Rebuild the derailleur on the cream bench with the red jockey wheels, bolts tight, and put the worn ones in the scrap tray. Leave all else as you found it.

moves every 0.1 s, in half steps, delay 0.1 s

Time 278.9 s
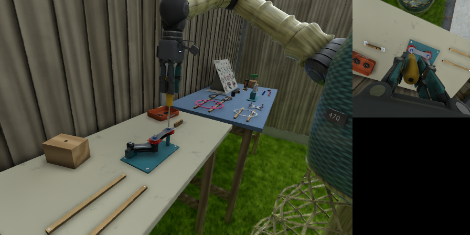C521 R498532401499600499449499414024e564441497

R502504501501548498500
R502504501501548498500
R502504501502550499500
R504504501502550499500
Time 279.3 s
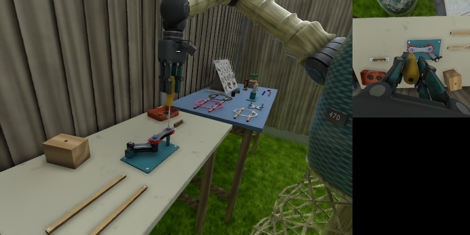C521 R499532401499600499420499439024e565438495

R502504501501548498500e502482487
R502504501501548498500
R504504501501550498500e502482485
R504504499503550497500
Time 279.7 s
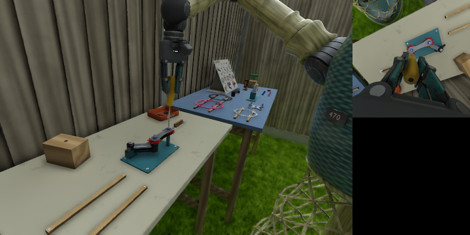C521 R499532402499600498404499473024e566434493

R504504499503548497500
R504504499501548498500
R504504499501550498500e503480482
R504504499501550498500
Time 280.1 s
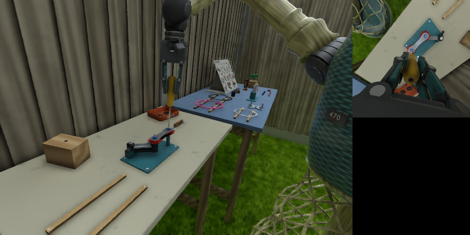C521 R499532402499600499401499511024e568429490

R504504499501548498500
R504504499501548498500
R503504497501550498500e501476477
R503504497501550496500
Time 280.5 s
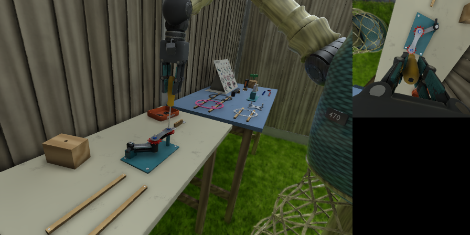C521 R500532401498600499412499547024e569424486

R503504497501548496500
R503504497501548496500e503478474
R505504496501548498500
R503504497501548496500
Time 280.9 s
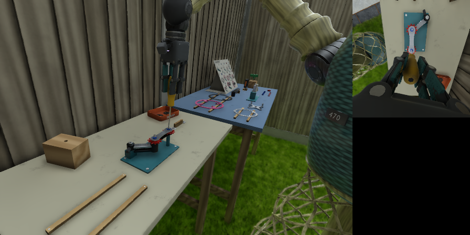C521 R500532401499600500436499577024e570418481

R503504497501548496500e501478475
R503504497501548496500
R503504497499550496500
R503504497499550496500
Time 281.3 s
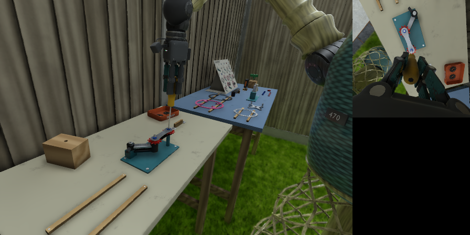C521 R500532401498600500469500595024e572413475

R503504495501548496500e500478466
R501504496501548496500
R501504496499548496500
R501504496499550496500e502480466
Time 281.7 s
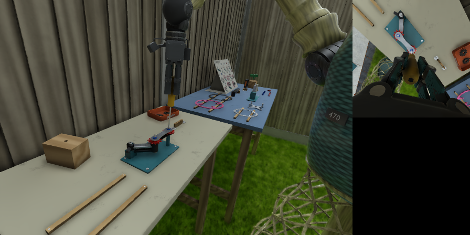C521 R500532400499600500506500600024e573407468

R501504496499550496500
R501504496499548496500
R501506496499550498500e502480464
R501506496499552498500
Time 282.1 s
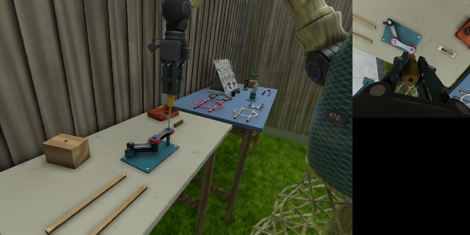C521 R500532400499600500543500590024e575401459

R501506496499548496500
R501506496499530496500
R501506498499512498500
hold
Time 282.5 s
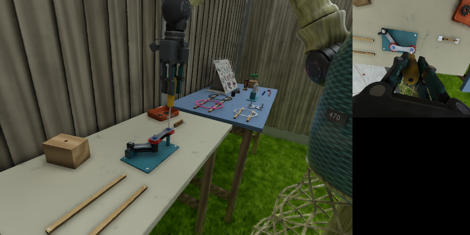C521 R500532399499600501566500575024e576397451

hold
R501506498499528498500
R501506496499550498500e503484461
R500506494499536498500
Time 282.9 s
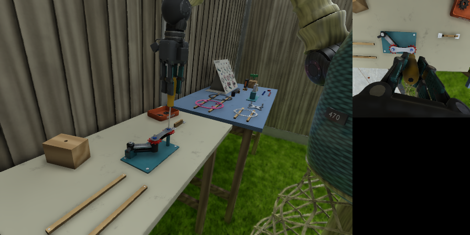C521 R499532400499600500576501565024e576396449

R501504498499514496500
hold
R502504499
R501504498498504499500
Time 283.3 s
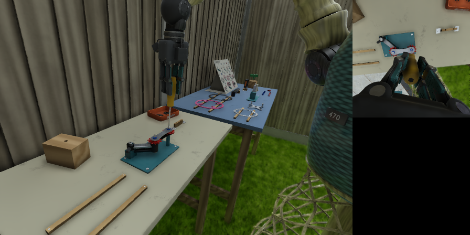C521 R499532400500600500582500557024e576395445

R501504496499512498500
R501504496499520498500
R501504498498516499500
hold
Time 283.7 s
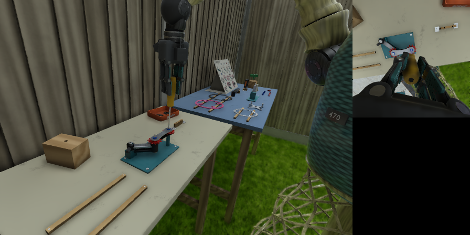C521 R499532399499600501586500551025e576394442

hold
hold
R501504496498512499500
R501504496498520499500
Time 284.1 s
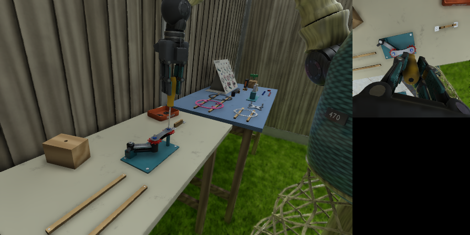C521 R499532400499600501587500550024e577393442

hold
hold
hold
R501504498496492499500
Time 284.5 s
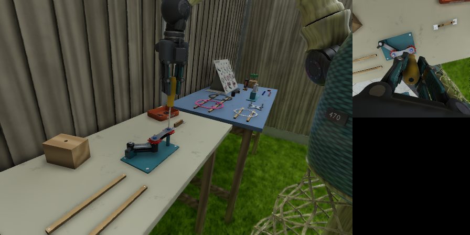C521 R499532399499600501589500545024e577393440

R501504496498480499500
R499500496497486497500
R499496496
R501492498496496499500e508504525
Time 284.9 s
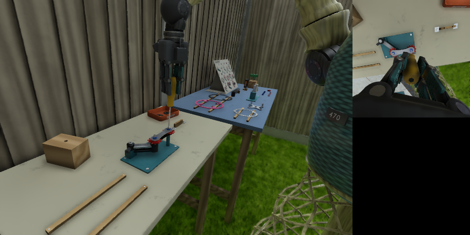C521 R499532399500600502585499553025e576394442

R503488497e511502524
Re507502517
hold
hold
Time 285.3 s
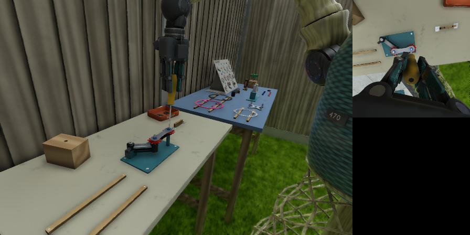C521 R500530399500600500584500554025e578394445

hold
R495492489500490500500
R485484477500480500500
R474490462500474500500e479512500
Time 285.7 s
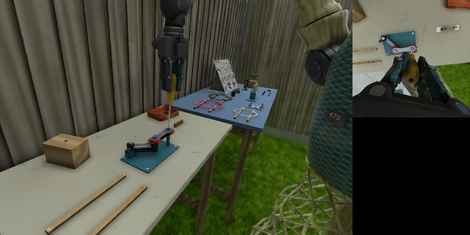C521 R499528398500600500581500558025e577394445

R468500449500470500500e465518494
R465506446500470500500e459520487
R467506447501472502500e461520487
R474504456501476502500e468516491
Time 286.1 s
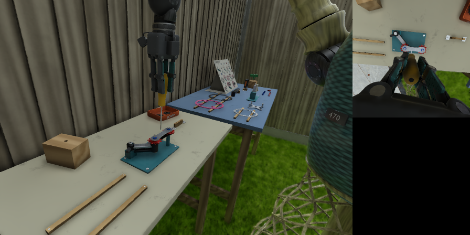C521 R491528387501600500566499575025e570398443

R482502470498476501500e477514499
R489502485498446501500e480524531
R495504497500414500500e477540563
R499502502500400500500
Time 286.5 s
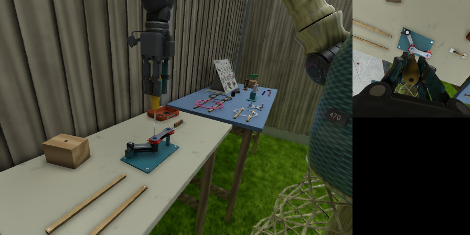C521 R488528381500600500537500593025e563402444

R501502502498396501500e478550572
R499502498500396500500
R498502501500396500500e478554559
R498502501500396500500
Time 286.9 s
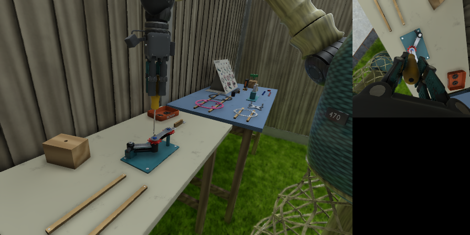C521 R488528381500600500459500591025e558413459

R500504500500398500500e480552552
R502502499500396500500
R500502500500396500500e483550541
R498502501500398500500
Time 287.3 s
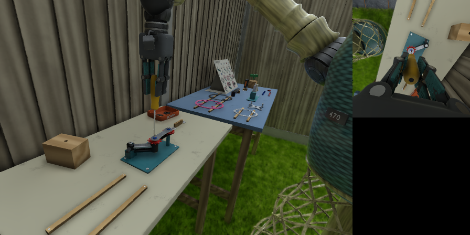C521 R488528382500600500406500535025e554424470

R498504501499396498500e484546530
R499502498500396500500
R499502498500396500500e487542527
R500502500500396500500
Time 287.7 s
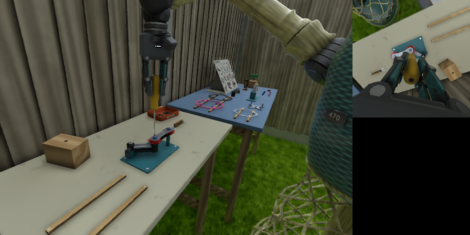C521 R487528382500600500410500457025e550434477

R500504500500394500500e488542522
R500504500500396500500
R500502500500398500500e491534519
R499500498500412500500
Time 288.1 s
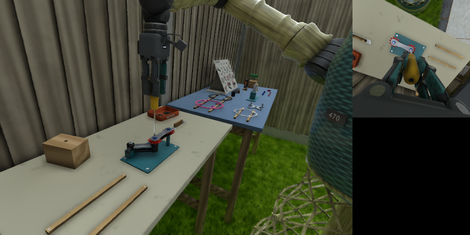C521 R487529382500600500467500405025e547443482

R500502500500428500500e492524509
R500502500500446500500
R500500500500464500500
R499500498500482500500
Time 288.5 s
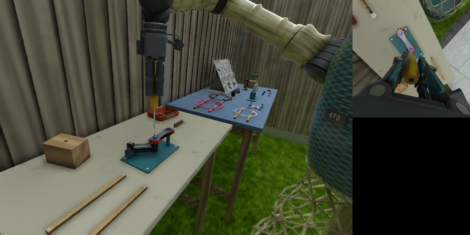C521 R487529382500600500517500401025e546449485

R499502498500494500500
hold
hold
hold
hold
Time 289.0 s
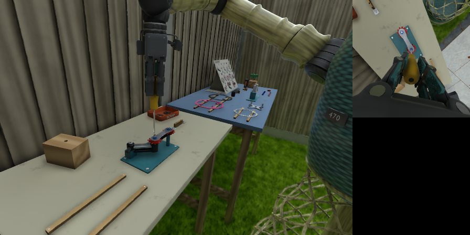C521 R487529382500600500522500402025e545449485

hold
R502504499
R502506501
R501506502
R500506500
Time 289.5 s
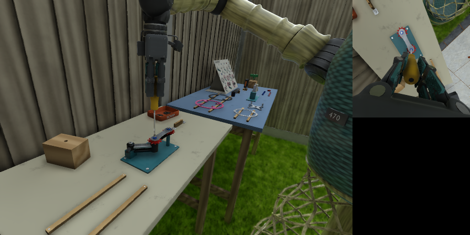C521 R487529382500600500522500402025e546449485

R499512498
R499514498
R500512500
hold
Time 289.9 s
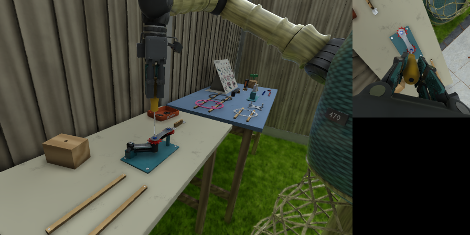C521 R487530382500600500522500402025e545450485

hold
R500510500500516500500e500502500
R500510500500536500500e501496498
R501510502500564500500e505484494
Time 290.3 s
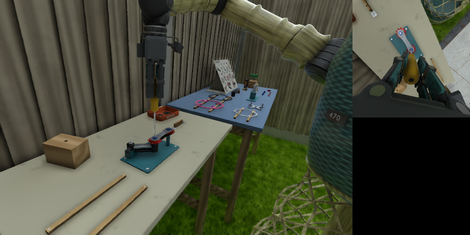C521 R487530382500600500513500401025e545450485

R501510502500588500500e508474491
R502506501500600500500e511468486
R502506501502600499500
R502506499502584499500e508470485
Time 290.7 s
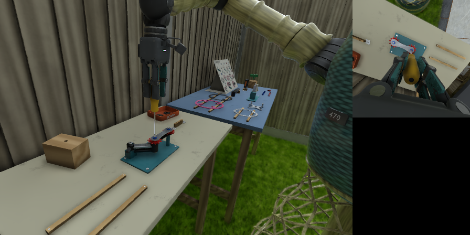C521 R487531383500600499449499414025e547445483

R502506499502564499500
R502506499500536500500
hold
R500506500
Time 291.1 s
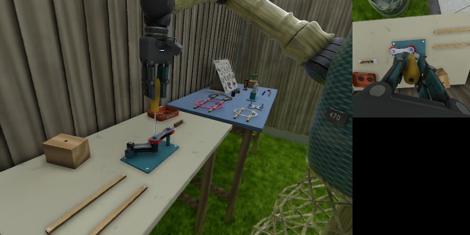C521 R487531383499600500420499440025e549439480

R500506500499500498500
R500506500499502498500
R500506500500514500500
R500506500500534500500
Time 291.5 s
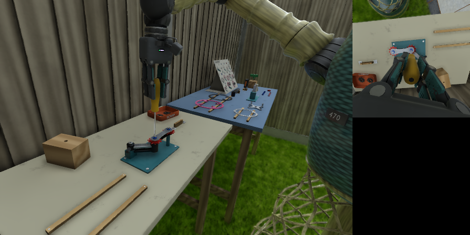C521 R487531383499600500419499442025e549439481

R502506499501564498500e506478486
R502506499501590498500
R504506499500602500500e513460475
R504506501500604500500
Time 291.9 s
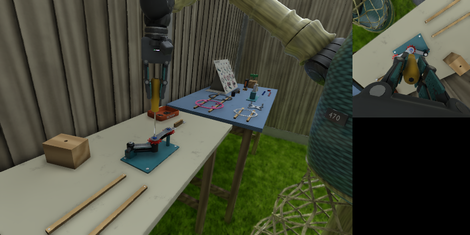C521 R488531383500600500400500493025e550434478

R504506499499604498500e513456467
R504506499501602498500
R503506497501604498500e514452456
R503506497501604498500
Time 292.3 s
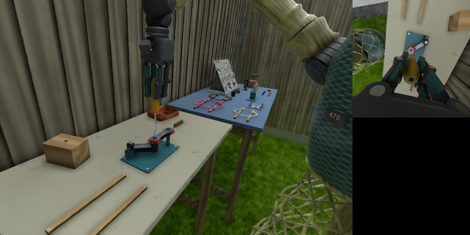C521 R488531383499600499425500566025e554424471

R503506497501604498500e515450447
R503506497501604498500
R503506497499604498500e519450438
R503506495501604498500
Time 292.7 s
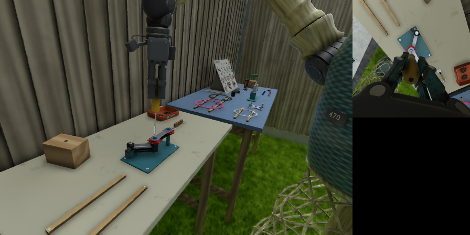C521 R488531383499600500495500600025e558413460

R503506495501604498500e519454425
R501506496501604498500
R501506496499604498500e520458421
R499506496499602498500
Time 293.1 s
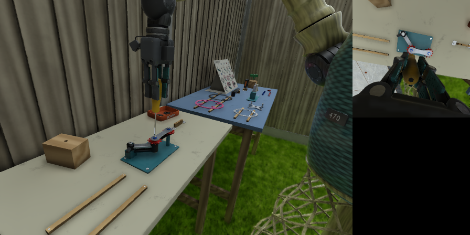C521 R488531382500600500569500573025e563403444

R499506496499604498500e520466413
R499506496502604499500e519470411
R499506498502602499500
R499506498500602500500
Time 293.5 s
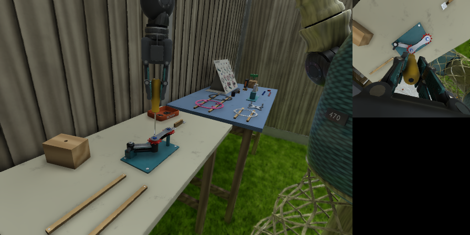C521 R488531382500600500600500502025e567395425

R498506499502604499500e519484404
R498506499502600499500
R500506500502582499500
R500506500502560499500
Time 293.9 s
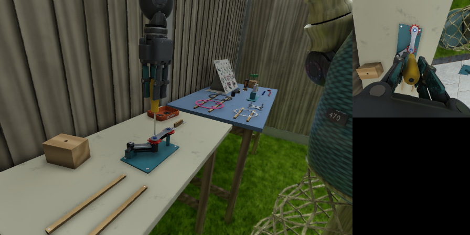C521 R487531382500600500573500432025e571392406

R500504500500532500500
R500504500500510500500
hold
hold
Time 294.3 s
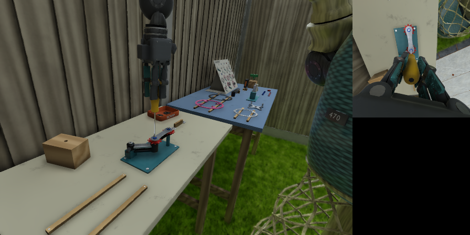C521 R487531382500600499557500418025e573391397

R501498498
R501494498502496499500
R500492500500484500500
R500494500500466500500e498498542
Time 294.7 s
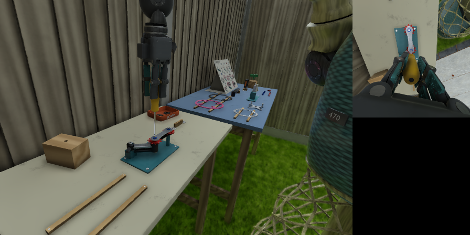C521 R487530382500600500559500420025e573391397

R500498500499434498500
R500502500499406498500
R500504500498396501500e481512598
R500502500498396501500e481518602
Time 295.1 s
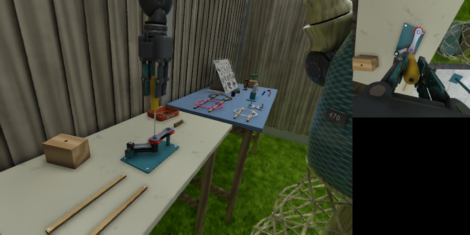C521 R487530382500600500593500464025e571392410

R500500500500396500500e480524600
R500502500500394500500
R498502501498394501500
R500502500500396500500e477540590
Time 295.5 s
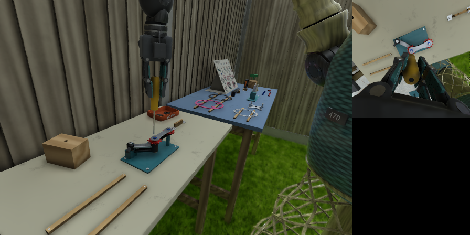C521 R487530382500600500590500544025e566397431

R500502500500396500500
R500502500499394498500
R499502498500394500500e477550576
R499502498500392500500
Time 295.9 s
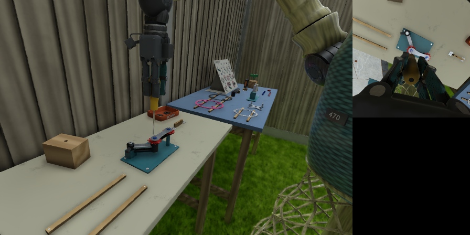C521 R487530382500600500531500595025e561406449

R500502500500394500500e480552565
R500502500498396501500
R502502499500392500500e481552554
R501502498500392500500
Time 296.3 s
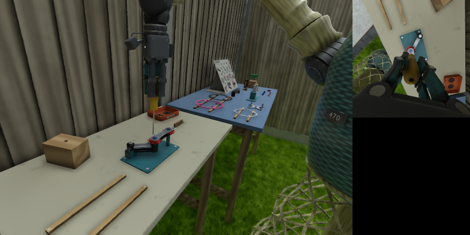C521 R487530382500600500451500587025e556418464

R499504498500394500500e481550541
R500502500500394500500
R500502500500394500500e486548536
R500502500500394500500
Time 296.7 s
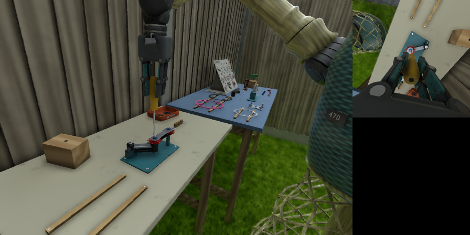C521 R487529382500600500403500524025e552429473

R500502500500392500500e485544527
R499502498500396500500
R501504498500402500500e487538521
R501504498500408500500
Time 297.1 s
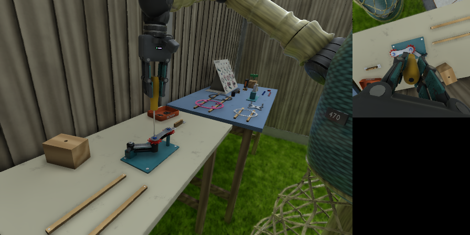C521 R487530382500600500416500446024e549438480

R500504500500424500500
R500504500500442500500e495522510
R502504499500458500500
R500504500500470500500
